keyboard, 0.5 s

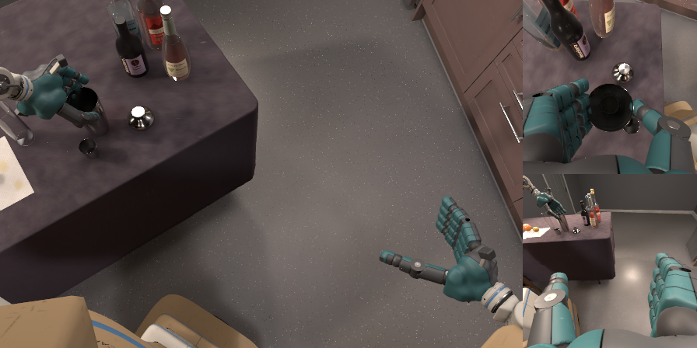R 413 984 236, -55 40 73, 82 9 56, 156, tips 0 -96 181, 43 93 184, 14 93 184, -14 93 184, -43 93 184. L -431 1065 610, 39 86 32, 62 0 -78, 74, tips 0 52 180, 43 -48 183, 14 -48 183, -14 -48 183, -43 -48 183. Camera 1225, 5 93 36, 100 -5 0

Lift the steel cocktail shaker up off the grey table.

L> a1 r13 x15
